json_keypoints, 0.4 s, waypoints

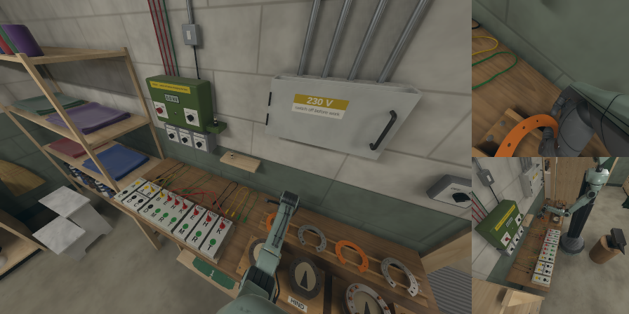R 80 -643 18, -2 17 -99, 2 -99 -17, 16, tips 22 31 129, 23 79 130, 8 53 85, -14 49 76. Base. Head -62 38. Camera 70 -77 839, 37 -70 -62, -88 -47 0
{"arm": {"points": [82.5, -663.9, 135.9, 79.5, -625.9, 20.8, 80.2, -661.0, 14.7], "thumb": [22.3, 31.5, 129.1], "index": [23.3, 79.4, 129.9], "middle": [7.9, 53.0, 85.2], "ring": [-13.7, 48.6, 76.3]}, "base": [0.0, 0.0, 0.000], "head": [-1.083, 0.664]}

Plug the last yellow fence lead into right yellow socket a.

{"arm": {"points": [83.4, -663.5, 144.8, 80.4, -625.8, 29.5, 81.1, -660.4, 23.5], "thumb": [22.7, 32.2, 129.1], "index": [23.3, 79.5, 129.9], "middle": [7.9, 52.2, 89.1], "ring": [-13.7, 48.6, 79.5]}, "base": [0.1, 0.0, 0.000]}
